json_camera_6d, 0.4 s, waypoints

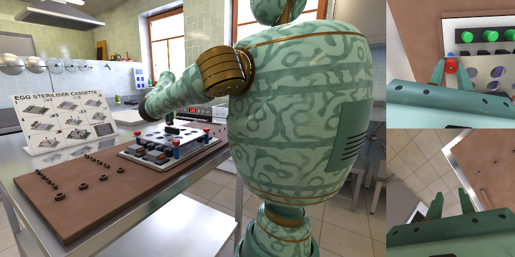R 312 -161 1185, 3 97 26, -84 16 -51, 34. L -121 -32 980, 3 97 26, 61 19 -77, 27. Base. Camera 323, -3 -97 -26
{"right": {"position": [0.312, -0.161, 1.185], "rotation": [0.535, 0.206, -0.820, -0.845, 0.161, -0.511], "gripper": 0.034}, "left": {"position": [-0.121, -0.032, 0.980], "rotation": [0.795, -0.179, 0.579, 0.606, 0.189, -0.773], "gripper": 0.027}, "base": [0.000, 0.000, 0.000]}

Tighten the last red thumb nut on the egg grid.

{"right": {"position": [0.312, -0.161, 1.185], "rotation": [0.535, 0.207, -0.819, -0.845, 0.153, -0.513], "gripper": 0.034}, "left": {"position": [-0.121, -0.031, 0.979], "rotation": [0.498, -0.233, 0.835, 0.867, 0.110, -0.486], "gripper": 0.037}, "base": [0.000, 0.000, -0.001]}
